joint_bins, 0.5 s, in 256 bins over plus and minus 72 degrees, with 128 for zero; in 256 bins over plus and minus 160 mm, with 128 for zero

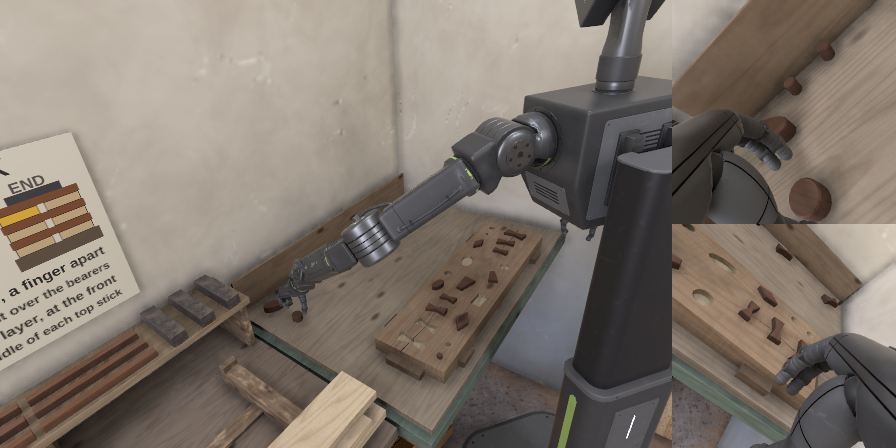R joints -43 47 -6 137 22 -43 9, 271 -211 155, 4 2 -100, 86 50 5, 50, tips 13 8 104, 20 70 105, 5 71 106, -9 34 56, -18 33 50. L joints 0 64 -29 57 58 -18 31, 381 645 62, 0 0 -100, -82 -57 0, 52, tips 13 -7 104, 20 -72 105, 5 -71 105, -8 -34 55, -18 -32 50. Torso joints 905. Base. Camera -579 680 837, 86 -17 -47, -25 -96 -11

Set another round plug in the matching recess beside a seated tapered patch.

128 128 128 128 128 128 128 160 128 128 128 128 128 128 128 128 128 128 128 128 128 128 128 136 122 120 115 147 135 106 108 128 121 128 128 136 128 128 135 128 128 128 128 128 128 128 128 128 128 128
